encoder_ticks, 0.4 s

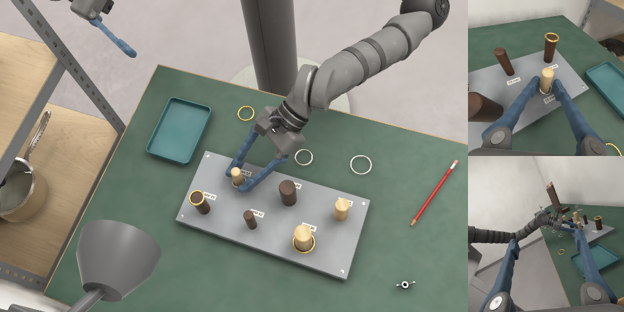R joints -25 21 41 144 -93 84 -55, 327 -230 225, 54 84 -7, 80 -54 -28, 124. L joints 40 20 -51 97 -150 61 -21, 611 -68 38, 47 -67 -58, -84 -55 -4, 29. Camera 1005 64 1036, -41 -13 -90, 2 99 -15
1761,2291,2516,3684,986,3008,1417,124,2508,2281,1463,3152,341,2739,1806,29

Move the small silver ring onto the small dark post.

1761,2290,2517,3685,986,3008,1417,124,2506,2280,1459,3164,334,2748,1815,34
